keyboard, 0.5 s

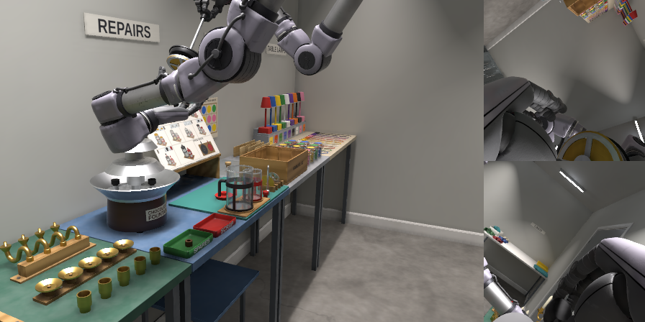R -99 -151 1131, -29 78 -55, -34 -62 -70, 19, tips 15 28 124, 22 63 125, 5 60 125, -12 43 56, -28 40 51. L -160 38 1025, 26 -84 48, -62 -53 -58, 96, tips 15 12 123, 26 -105 124, 5 -106 125, -16 -106 122, -39 -100 104. Base. Camera 513, 0 23 97, 100 -1 0

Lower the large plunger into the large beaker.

R> x15 L> d3 r28 w10 k1 e1 j1
